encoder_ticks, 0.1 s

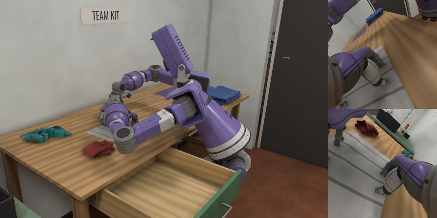R joints 133 36 -103 96 103 -41 -14, 561 -13 817, 3 4 -100, 36 93 5, 44, tips 15 16 125, 21 75 126, 4 75 125, -13 76 122. L joints 98 45 -61 118 104 -77 -44, 395 51 816, -2 -5 -100, 36 93 -5, 44, tips 15 -16 124, 21 -75 125, 4 -75 125, -13 -75 122. Torso joints 264. Base. Camera -70 1446 1491, 19 -92 -35, -98 -21 3
3556,2457,873,3141,3219,1584,1883,44,15,16,125,21,75,126,4,75,125,-13,76,122,3163,2562,1358,3392,3231,1172,1544,44,15,-16,124,21,-75,125,4,-75,125,-13,-75,122,264,0,0,2048

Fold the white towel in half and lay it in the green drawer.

3551,2458,873,3140,3219,1588,1879,35,15,21,125,21,70,126,4,71,125,-13,71,122,3158,2562,1357,3390,3232,1175,1538,26,15,-20,124,21,-70,125,4,-70,125,-13,-70,122,264,0,0,2048
